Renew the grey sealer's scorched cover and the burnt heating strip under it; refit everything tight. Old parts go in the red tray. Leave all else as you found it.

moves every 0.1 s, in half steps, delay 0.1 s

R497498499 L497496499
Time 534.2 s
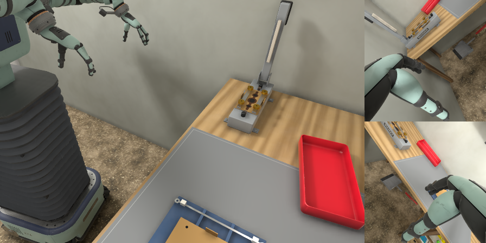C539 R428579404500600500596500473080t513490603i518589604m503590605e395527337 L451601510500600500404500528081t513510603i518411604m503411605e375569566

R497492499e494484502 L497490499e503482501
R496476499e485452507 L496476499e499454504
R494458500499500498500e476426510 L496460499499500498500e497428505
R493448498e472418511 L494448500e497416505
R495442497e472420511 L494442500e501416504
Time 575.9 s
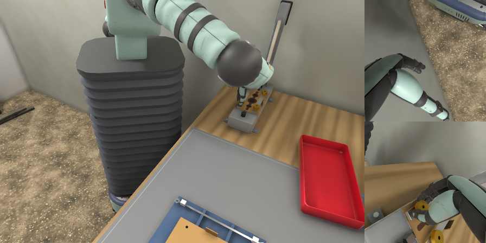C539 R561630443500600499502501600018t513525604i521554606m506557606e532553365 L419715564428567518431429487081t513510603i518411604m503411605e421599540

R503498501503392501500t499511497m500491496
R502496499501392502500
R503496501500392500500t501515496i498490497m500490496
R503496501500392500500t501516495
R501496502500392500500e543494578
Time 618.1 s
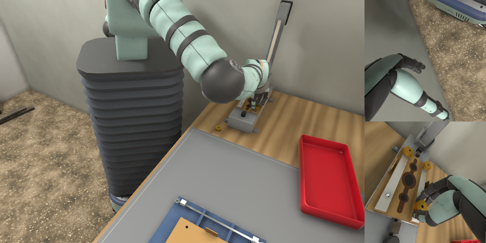C539 R574630437499600499569501573016t513524604i520553605m505554605e523562361 L419715564428567518431429487081t513510603i518411604m503411605e421599540

R503496497500420500500t500506499i499497499m500495499
R503496497499424498500m500495498
R502496499500412500500t500510497i499494498m500494498
R500498500501398502500t499513496i498491497m500492497
R500498500503390501500t499514496i498490497
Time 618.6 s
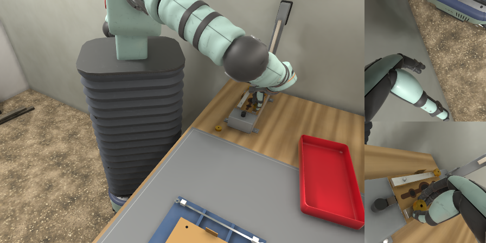C539 R575630436500600499495501600017t513524604i521555605m505554605e534551366 L419715564428567518431429487081t513510603i518411604m503411605e420599540

R500496500501388502500t500516495i498489497m500490496
R498496501500388500500t500517494
R498496501500390500500
R498496501498390501500t501516495
R500496500497390499500e537496578
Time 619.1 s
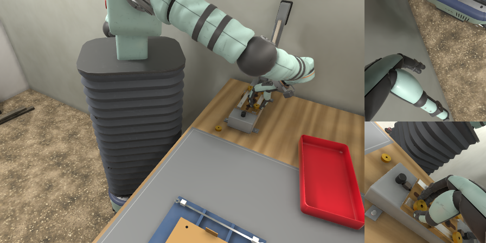C539 R575630436500600501412499547017t512525604i520554605m505554605e545557384 L419715564428567518431429487081t513510603i518411604m503411605e420599540

R500496500497404499500t501514496i498491497m499491497
R500496500497424499500t501512496i498492497m500492497
R500498500497452499500t501511497i499493498m500493497
Rt500510497i499493498
R499496498t500512497i499492498m500492497
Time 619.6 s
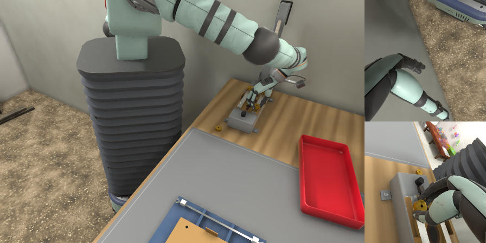C539 R575630437500600501402500482017t513524604i521554605m505554606e551557398 L419715564428567518431429487081t513510603i518411604m503411605e421599540

hold
Rt500511497i498493498m500493497
R499496498500504500500t500504499i499497499m500497499
R499498498500514500500t500499500i500501500m500501500
R499498498498534501500i500501500
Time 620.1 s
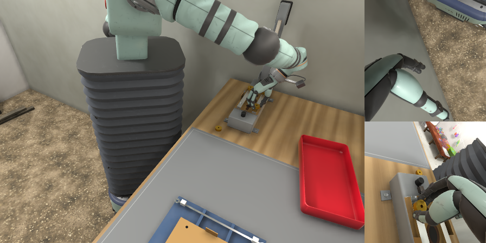C539 R575630437500600501401500484018t512524604i521555606m505555606e551557398 L419715564428567518431429487081t513510603i518411604m503411605e420599540

R500496500498556501500t501498500i500502500m500501500
R498498501499580498500t501498500i500502500m500502500
R497498499499600498500t501496500i500503500m500503500
R499496498500612500500t500497500i500503500e463496420
R499496498502614499500t500499500m500503500
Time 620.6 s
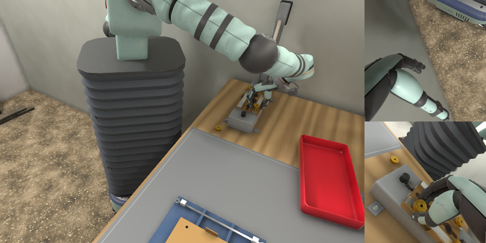C539 R575630437500600499415500552025t513520604i521558606m505558606e546558388 L419715564428567518431429487081t513510603i518411604m503411605e421599540

R497498499502614499500i499501500m500501499
R497498499502614499500e448482425
R497496499502610499500t500499500
R497498499499606498500
R498500501499596498500
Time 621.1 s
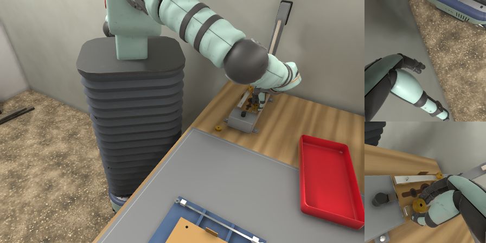C539 R575630436500600498504502600028t513519604i520560606m505560605e534553368 L419715564428567518431429487081t513510603i518411604m503411605e421599540

R495496504504582499500e475498475
R494494506504576501500e448556475
R497498503500584500500e430600487
R502498499499602498500
R503496497499614496500
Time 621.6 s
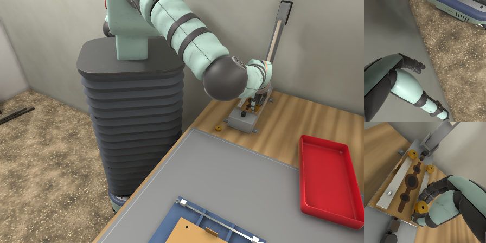C539 R574630437498600500575502566028t513519604i520560606m505560605e524560361 L419715564428567518431429487081t513510603i518411604m503411605e420599540

R504496499499616496500
R502498499497616499500
R500498500497616499500
R498498501497602499500
R498498501496582501500
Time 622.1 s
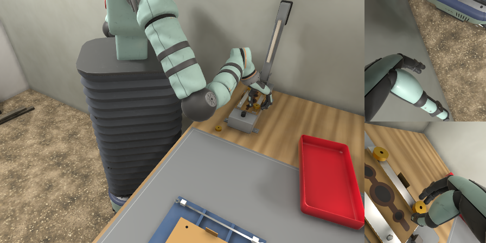C539 R575629436500600502594500465028t513519604i520560606m505560605e513588378 L419715564428567518431429487081t513510603i518411604m503411605e420599540

R496500501496554501500
R496500501496524501500
hold
hold
Ri500498500
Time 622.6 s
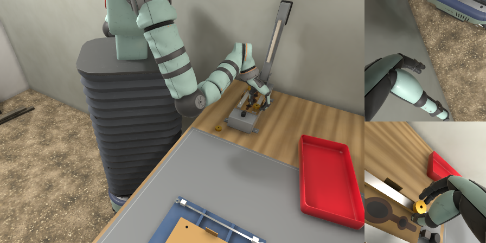C539 R575630436500600500577500436028t513519604i520560606m505560605e509599395 L419715564428567518431429487081t513510603i518411604m503411605e420599540

R500498500500498500500t500505500i500494499m500495500
R500498500500494500500
R500498500500492500500i500495500m500495500
R500498500500490500500t500504499i500499500m500498499
R500498500500484500500t502522493i499491497m499491496e510484472
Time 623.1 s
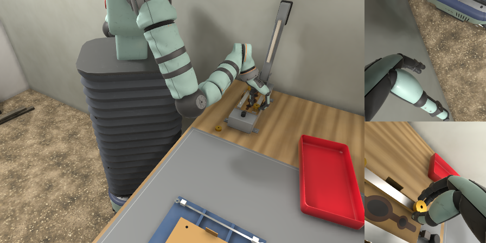C539 R575630437500600500580500440021t513521605i520555605m505555605e509599394 L419715564428567518431429487081t513510603i518411604m503411605e420599540

R499498498500474500500t504536483i497483493m499484492
R499498498500456500500t505540477i497480491m499481490
R501496497500438500500t504540477i497478491m499480490
R501496497501416502500t502537480i497480492m500481491
R501498496501398502500t500533483i498482493m499483492e528400400
